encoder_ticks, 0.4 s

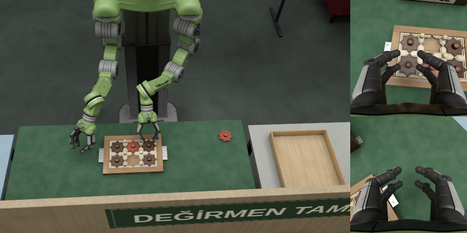R joints 10 -24 83 58 135 98 -98, 586 -355 107, 51 -35 -79, -57 -82 0, 28, tips 18 -22 146, 18 22 146, -18 22 146, -18 -22 146. L joints -36 -13 59 76 122 109 -93, 549 -24 89, 63 2 -78, 4 -100 0, 34, tips 18 25 146, 18 -25 146, -18 -26 147, -18 26 147. Torso joints 683. Base. Camera 1506 -63 1674, -56 10 -82, 9 99 5
2167,1774,2996,2704,3588,3163,931,28,18,-22,146,18,22,146,-18,22,146,-18,-22,146,1636,1896,2721,2918,3436,3291,989,34,18,25,146,18,-25,146,-18,-26,147,-18,26,147,683,0,0,2048

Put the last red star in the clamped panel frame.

2167,1775,2996,2704,3587,3163,931,28,18,-22,146,18,22,146,-18,22,146,-18,-22,146,1752,1775,2758,3028,3442,3302,941,35,18,26,146,18,-26,147,-18,-25,146,-18,25,147,683,0,0,2048
